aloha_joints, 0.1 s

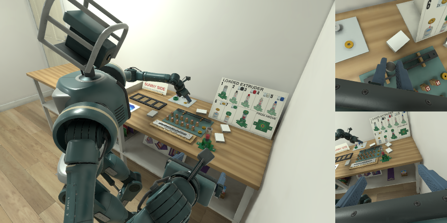R joints -2 54 46 118 -67 88 -27, 370 -353 1129, 54 73 -41, 78 -62 -7, 110. L joints 43 68 -45 100 -130 66 44, 548 434 920, 58 15 -80, 24 -97 -1, 20. Torso joints 385. Base. Camera 219 -679 1510, 14 84 -52, 99 -13 4
[0.755, 1.191, -0.786, 1.748, -2.271, 1.145, 0.764, 0.18, -0.040, 0.949, 0.805, 2.057, -1.165, 1.529, -0.467, 1.00, 0.385, 0.000, 0.000, 0.000]

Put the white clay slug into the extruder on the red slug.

[0.805, 1.105, -0.801, 1.822, -2.321, 1.254, 0.813, 0.16, -0.039, 0.949, 0.805, 2.056, -1.164, 1.529, -0.466, 1.00, 0.385, 0.000, 0.000, 0.000]
